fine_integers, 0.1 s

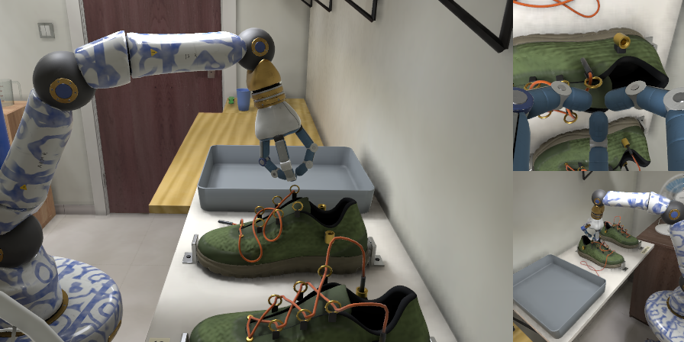R 586 140 1241, 33 -8 -94, 84 -43 33, 15, tips 0 -15 133, 13 7 133, -13 8 132. Base. Camera 642 -643 1567, -15 92 -37, 99 17 1
58556,13987,124144,24401,15245,3528,1459,0,-1546,13270,1350,745,13251,-1295,758,13239,0,0,0

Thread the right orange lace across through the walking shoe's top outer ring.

58471,14188,124480,24399,15244,3536,1475,0,-1516,13254,1366,744,13245,-1240,716,13236,-8,10,1
